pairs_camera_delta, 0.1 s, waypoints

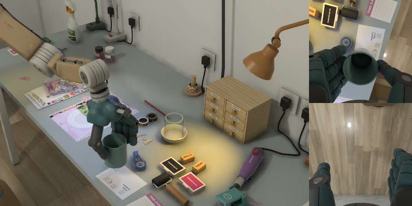R -661 353 1009, 1 83 56, 78 -35 51, 156, tips 0 -96 181, 43 93 184, 14 93 184, -14 93 184, -43 93 184. L -135 137 1409, 18 86 47, -60 48 -64, 72, tips 0 52 180, 43 -46 184, 14 -46 184, -14 -46 184, -43 -46 184. Camera 1765, -1 -83 -56

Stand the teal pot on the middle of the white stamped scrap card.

R: position x=+0 y=-1 z=+1 rotation rx=+0.0 ry=+0.1 rz=-0.1 | L: position x=+16 y=+22 z=-29 rotation rx=-0.2 ry=+0.4 rz=-0.5 grip=-15 thumb thumb_x=+0 thumb_y=-21 thumb_z=-3 index index_x=+0 index_y=+11 index_z=-2 middle middle_x=+0 middle_y=+11 middle_z=-2 ring ring_x=+0 ring_y=+11 ring_z=-2 little little_x=+0 little_y=+11 little_z=-2
